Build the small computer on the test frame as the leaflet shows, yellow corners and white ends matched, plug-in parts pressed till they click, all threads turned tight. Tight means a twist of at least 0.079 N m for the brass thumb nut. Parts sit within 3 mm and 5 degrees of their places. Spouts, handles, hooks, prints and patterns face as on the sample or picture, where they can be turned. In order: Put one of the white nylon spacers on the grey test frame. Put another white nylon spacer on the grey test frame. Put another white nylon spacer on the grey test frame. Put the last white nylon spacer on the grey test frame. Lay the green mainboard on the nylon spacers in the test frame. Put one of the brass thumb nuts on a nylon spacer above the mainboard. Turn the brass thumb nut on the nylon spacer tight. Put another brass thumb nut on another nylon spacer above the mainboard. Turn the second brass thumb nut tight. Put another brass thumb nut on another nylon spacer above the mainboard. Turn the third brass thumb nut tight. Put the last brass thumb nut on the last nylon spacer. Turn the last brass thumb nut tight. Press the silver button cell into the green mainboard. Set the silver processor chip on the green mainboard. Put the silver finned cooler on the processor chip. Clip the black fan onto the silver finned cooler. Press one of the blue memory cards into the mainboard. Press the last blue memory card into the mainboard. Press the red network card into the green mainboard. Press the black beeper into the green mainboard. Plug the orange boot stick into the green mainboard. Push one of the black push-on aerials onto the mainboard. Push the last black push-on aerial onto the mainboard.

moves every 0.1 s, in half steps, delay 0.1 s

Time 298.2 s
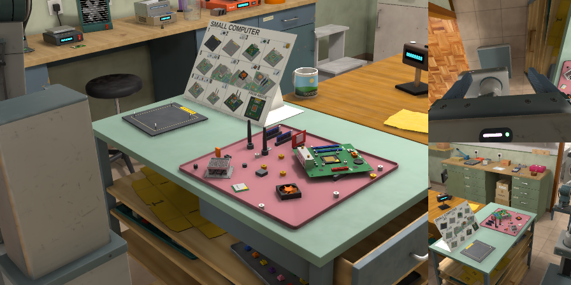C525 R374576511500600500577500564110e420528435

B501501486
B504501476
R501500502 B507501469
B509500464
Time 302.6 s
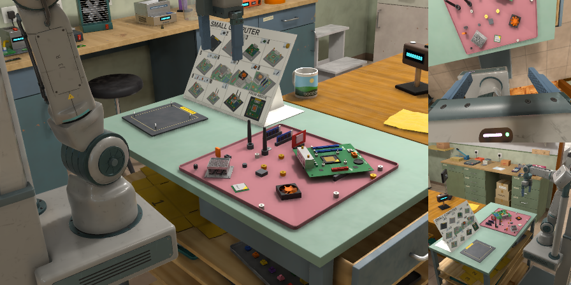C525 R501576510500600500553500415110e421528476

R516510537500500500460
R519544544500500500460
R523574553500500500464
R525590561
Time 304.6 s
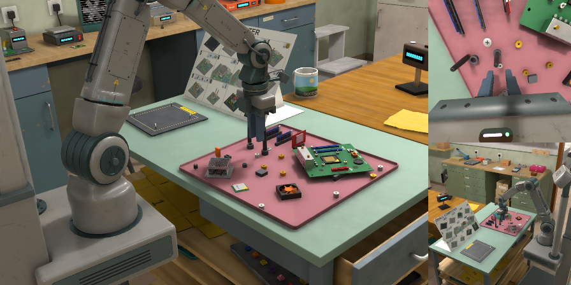C525 R522647558500600500553500415023e461536523

R500510500
R502522499
R502536499
R501544497
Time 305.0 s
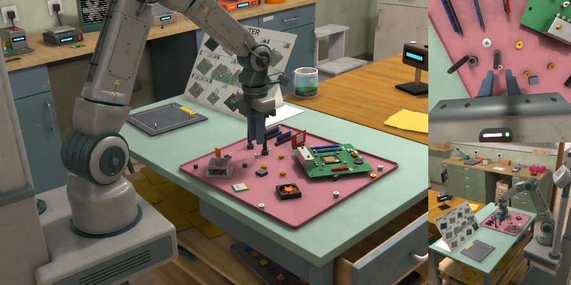C525 R522650558500600500553500415023e462537524

R499544498
R500536500
R500526500
R500518500
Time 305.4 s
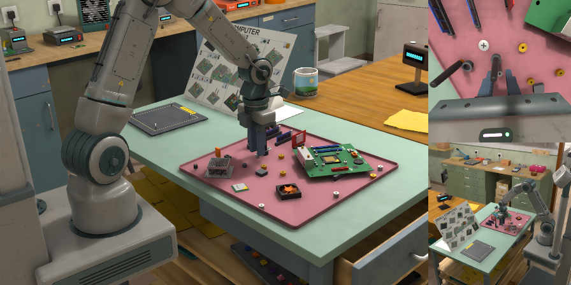C525 R522658558500600500553500415023e466539527

R500512500
R500508500
hold
hold
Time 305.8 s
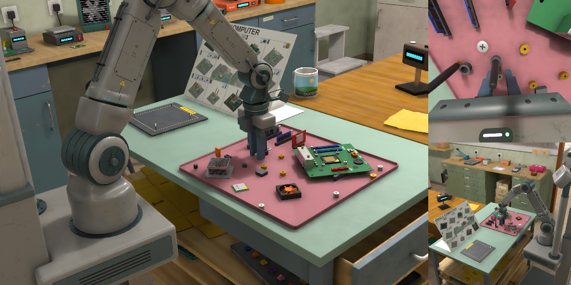C525 R522661558501600500553500415023e467540528

R500500500500500500477
hold
hold
hold
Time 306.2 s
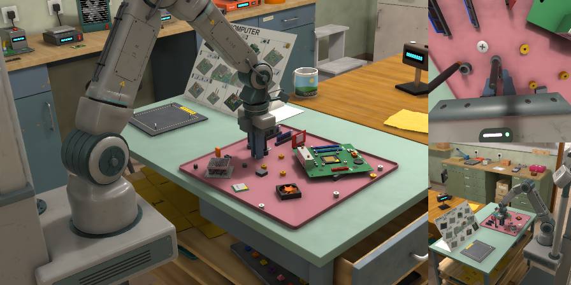C525 R522661558501600500553500415011e467541528

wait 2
R497470503
R490442508
R471432526
R452446544
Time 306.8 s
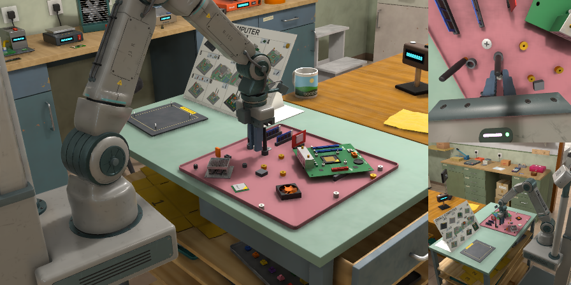C525 R521653559501600500553500415011e464538526

R431468565
R414484578e455494517
R406496585501498502500
R404500586
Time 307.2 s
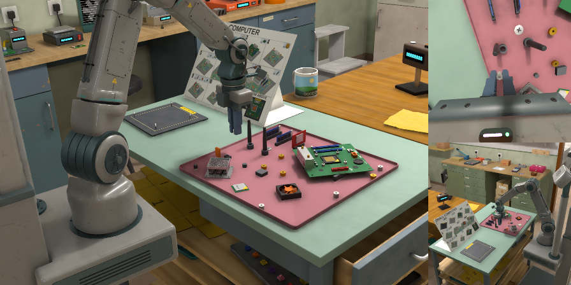C525 R506647573501600500553500415011e455535526

R406500585500498500500
R406500585500498500500
R405500588
R407500587501498502500
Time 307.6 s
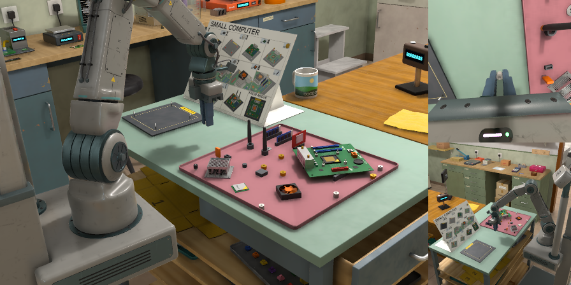C525 R487647591501600500554500416011e448536532

R405500588
R404500586500498500500
R404500586502498499500
R406500585
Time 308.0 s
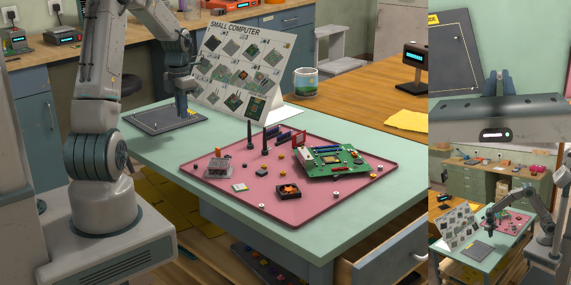C525 R468647609500600500555500417011e442539540

R406500585500498500500
R406498585
R406500585500498500500
R408500584503498501500
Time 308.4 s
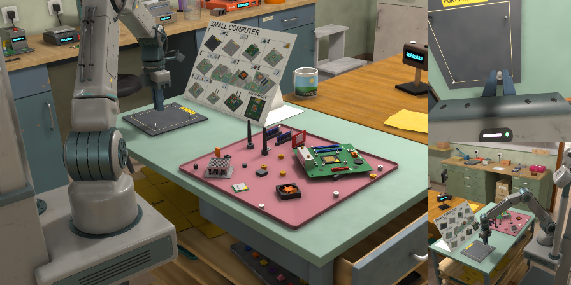C525 R448647627501600500556499417011e435545550

R410504584
R416510577e458552552
R436524557500498500500
R460532535
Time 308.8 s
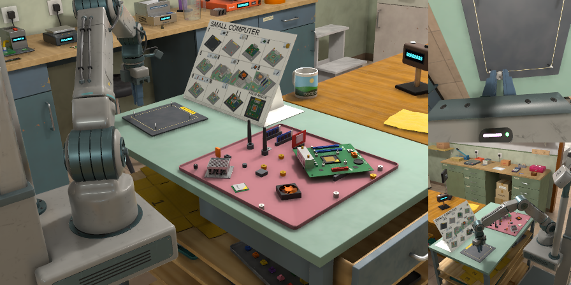C525 R430648643500600500557500418011e427555561

R483524517
hold
hold
hold
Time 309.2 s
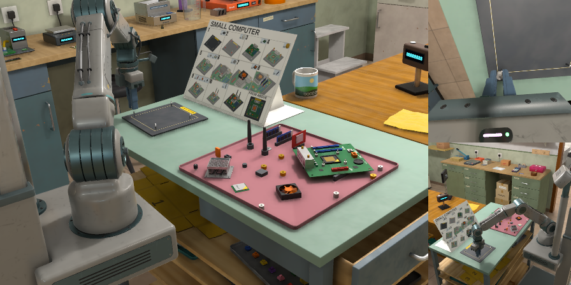C525 R427652647500600500557500418011e424560565

hold
hold
R500498496
R499498492
hold
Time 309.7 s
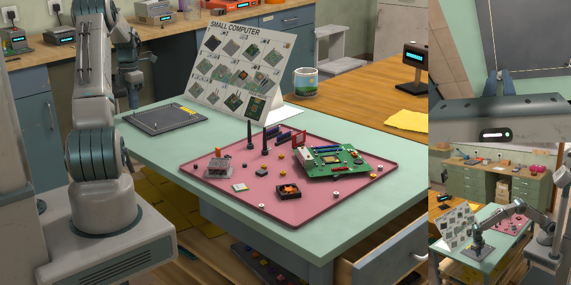C525 R427652646500600500557500418011e424560565

hold
hold
hold
R499504498
R499508498
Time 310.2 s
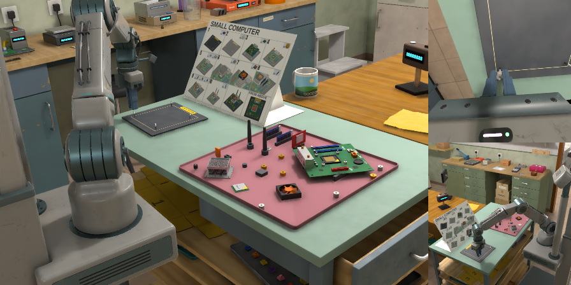C525 R427652645500600500557500418011e424559564

R499510498
R500510500
R500510500
R500510500
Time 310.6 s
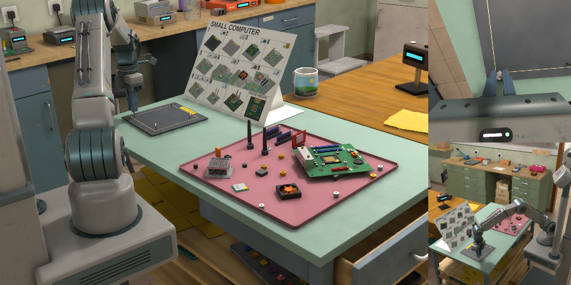C525 R427654645500600500557500418011e424560565

R499508498
R499506496
R499502498
R501500502
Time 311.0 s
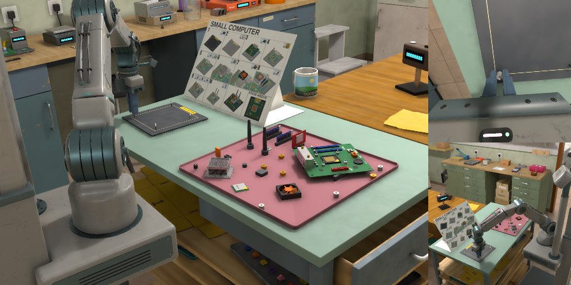C525 R427656645501600500557500418011e424560565

R498500501
R497500499
R499500498
R502500499
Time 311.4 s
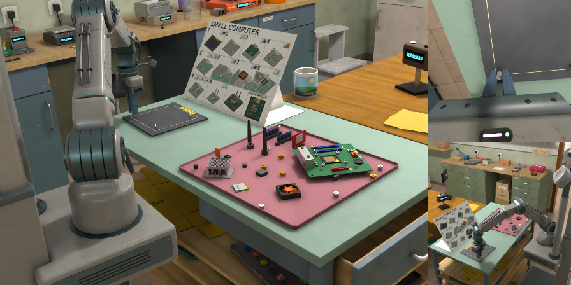C525 R427656645501600500557500418011e424561565

R500500500
R499500503
R498500501
R499502498
R499506498
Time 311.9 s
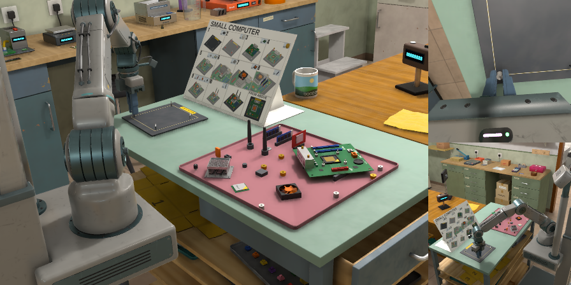C525 R427656645501600500557500418011e424561566

R500508500
R500512500
R500516500
R500500500
hold
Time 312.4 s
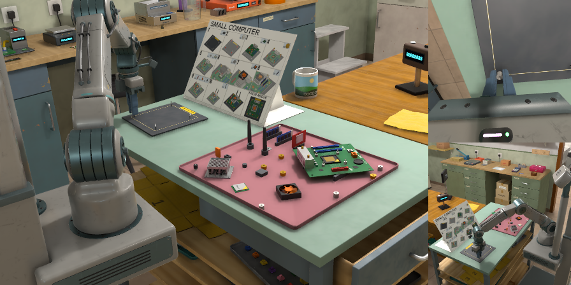C525 R427656645500600501557500418011e424561566

hold
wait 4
R499498498
hold
R501500497
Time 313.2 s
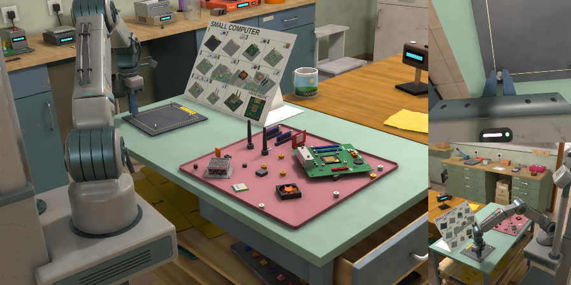C525 R427656645500600500557500418011e424561565

hold
R498502501
hold
R497502499
R499502496
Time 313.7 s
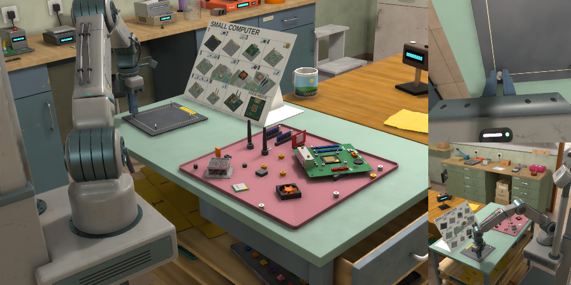C525 R427656645501600500557500418011e424561566

R499502498
R500502500
R497502499
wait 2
R499504498
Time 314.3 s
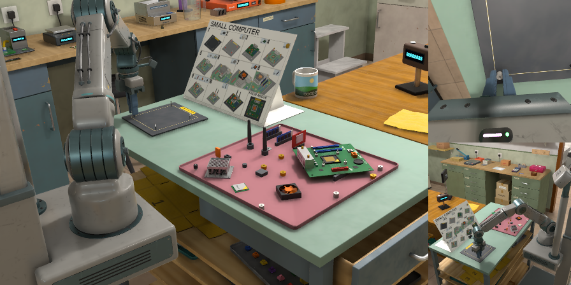C525 R427656645501600501557500418011e424561565

R499508498
R499512498
R499514498
R500500500500500500500
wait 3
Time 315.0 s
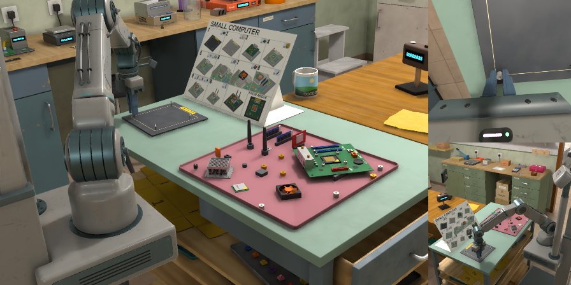C525 R427656645501600501557500418011e424560565

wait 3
R497500499
R497498497
R497498499
R498500501
R497502499
R497502497
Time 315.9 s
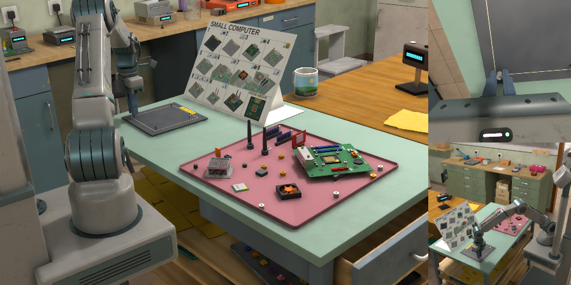C525 R427656645501600501557500418011e424560565

R499502496
R501502497
R500502500
R498502501
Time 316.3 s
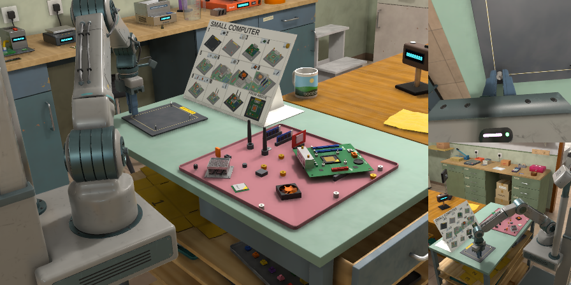C525 R427656645501600501557501418011e424560565

R497502499
R499502496
R499502498
R498502501
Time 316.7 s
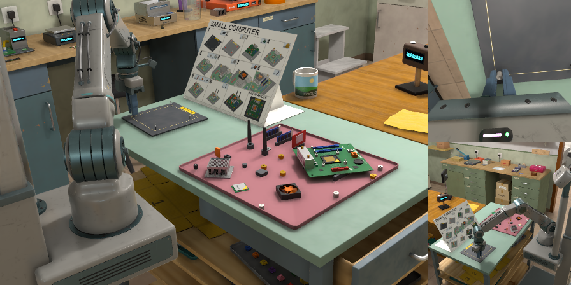C525 R426656645501600501557500418011e424560565

R498504501
hold
R499508498
R499510498
R499512498
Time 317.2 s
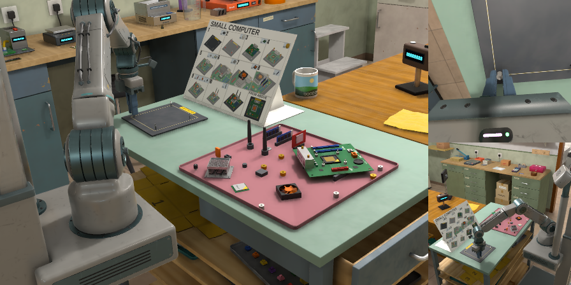C525 R426656645501600501557501418011e424560565

R499516498
R500500500500500500500
hold
hold
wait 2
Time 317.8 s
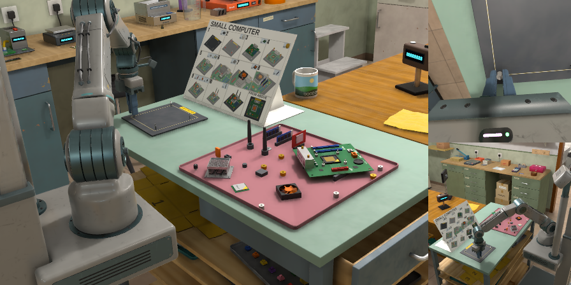C525 R426656645501600501557501418011e424560565

hold
R499500498498500501500
hold
R497498497
R497500497
R495500498
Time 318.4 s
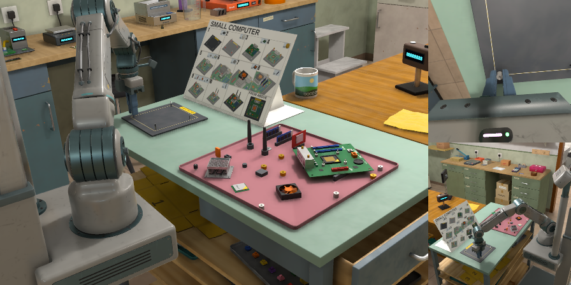C525 R426656645501600500557500418011e424560565

R497502497
R499502498
hold
R498502501
R497502499
hold
R499502498
R500502500
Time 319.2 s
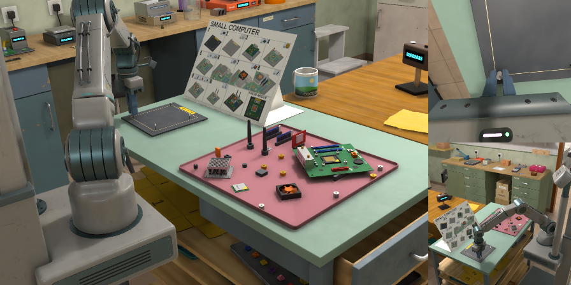C525 R426656645501600501557500418011e424560565

hold
R497504499
hold
R499504498
hold
R499506498
R497510499
R497514499
R497516499
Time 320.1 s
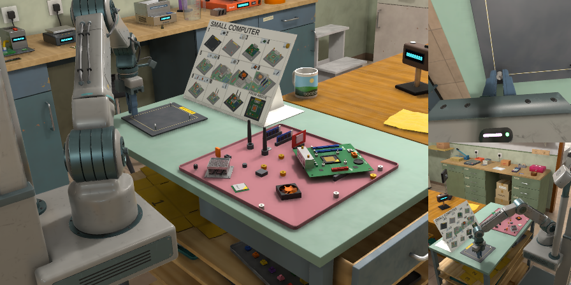C525 R426656645501600501557500418011e424560565

R500500500
hold
hold
hold
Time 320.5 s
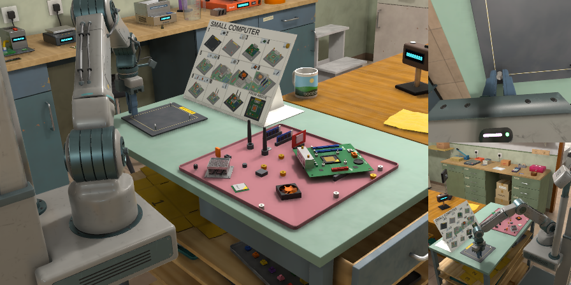C525 R426656645501600500557500418011e424560565

hold
hold
R499500498
R499498498
hold
R499500498
hold
R500502500
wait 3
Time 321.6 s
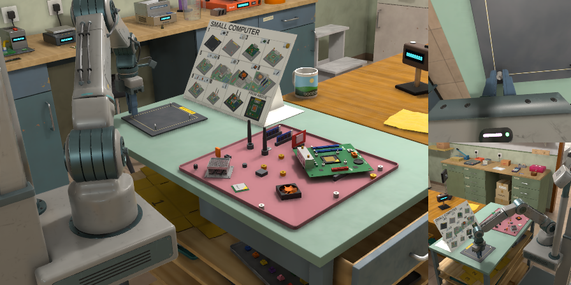C525 R426656645500600500557500418011e424560565

hold
R502502499
R500502500
hold
R500504500
R500506500
R500510500
R500516500
R500500500
hold
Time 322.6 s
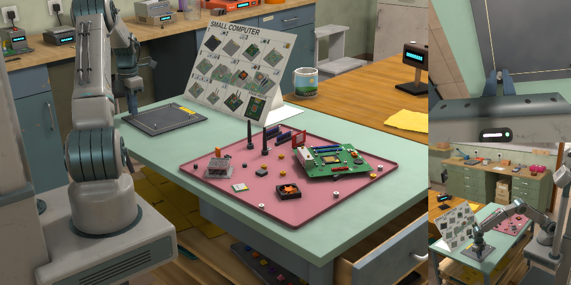C525 R426656645501600501557500418011e424560565

hold
hold
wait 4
R503498501
hold
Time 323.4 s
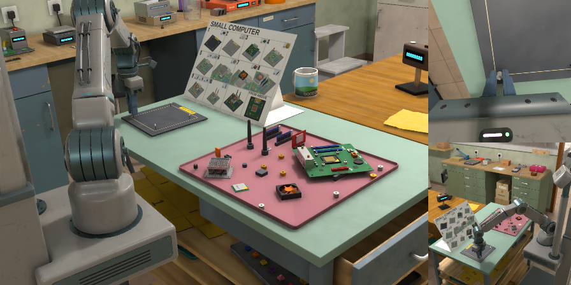C525 R426656645500600500557500418011e424560565

R503502501
R500502500
R497502499
R499502498
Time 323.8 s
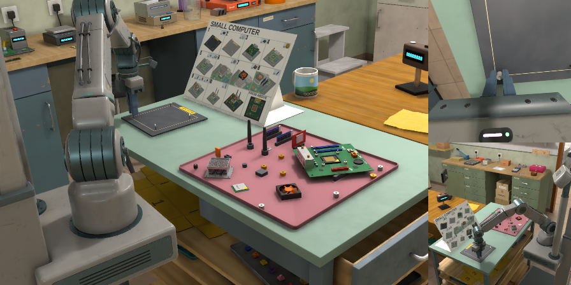C525 R427656645500600500557500418011e424560565

R501502497
R502500499
R501500502
R498500501
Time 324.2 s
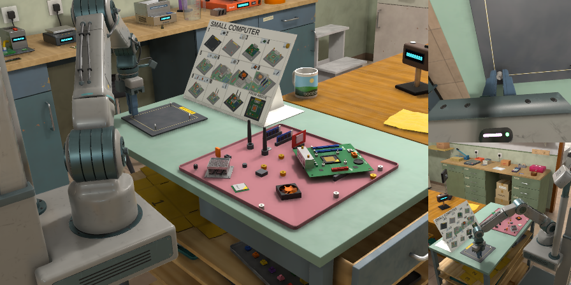C525 R427657645500600500557500418011e424560565

R499500498
hold
R502502499
R500506500
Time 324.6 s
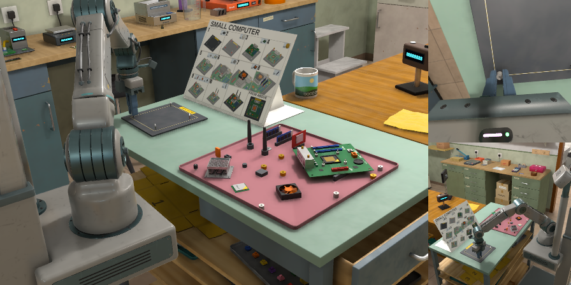C525 R426657645500600500557500418011e424560565

R500510500
R500510500
R500510500
hold
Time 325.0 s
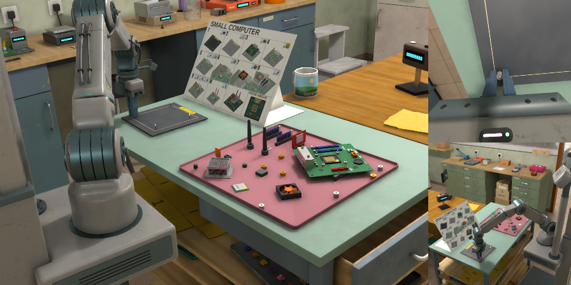C525 R426659645500600500557500418011e424561566

hold
hold
R500500500500500500510
R500500500500500500507
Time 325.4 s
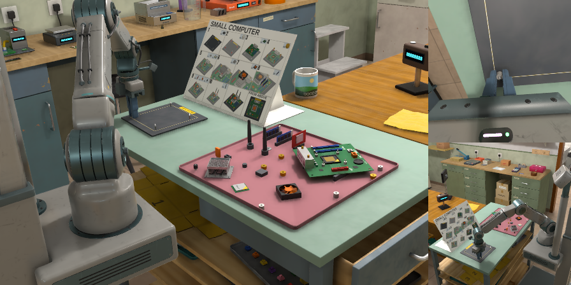C525 R426659645500600500557500418014e424561566

hold
hold
R501486497
R501456497
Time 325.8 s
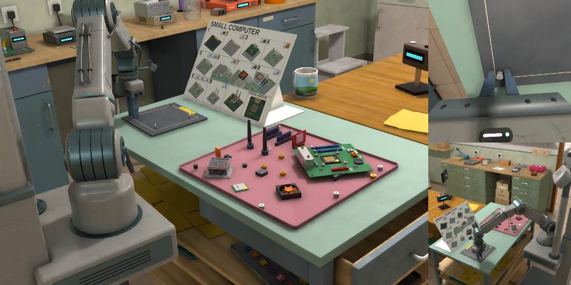C525 R426659645500600500557500418018e424561566

R508434493500502500500
R522432479500504500500
R545448455500510500505
R567470429500514500500
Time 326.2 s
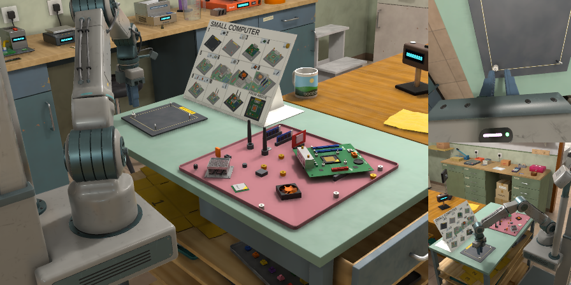C525 R429647642500600500556500417020e425556562

R582486413500518500500
R588498406500520500500
R590502406500522500500
R592502405498524501500
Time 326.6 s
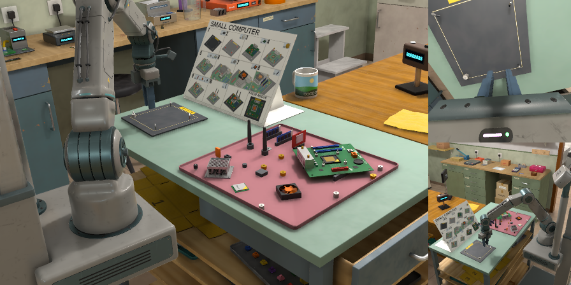C525 R446645624500600501544501410023e431545549

R592502405498524501500
R592502405500526500500
R592502405499528498500
R590502406497530499500
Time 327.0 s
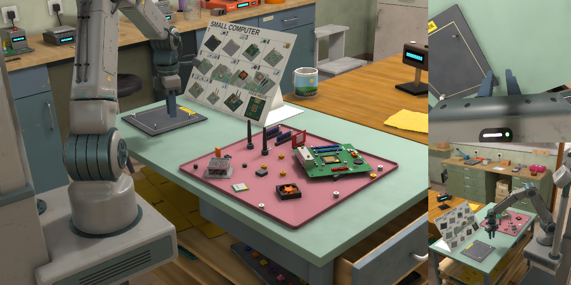C525 R465645604500600501528501404023e437538538

R590504406498530501500
R592504403500530500500
R592502403500530500500
R590502406499532498500
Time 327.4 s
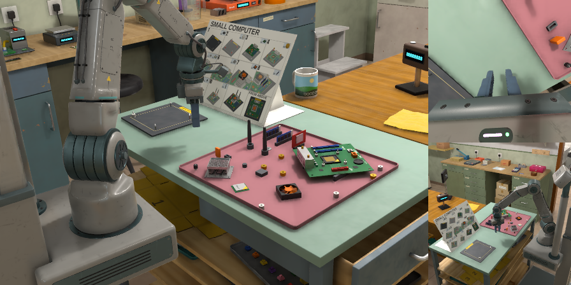C525 R483646585500600501506501400023e442534529

R591502408499532498500
R590502406500532500500
R592502405500532500500e525500488
R592504403498532501500
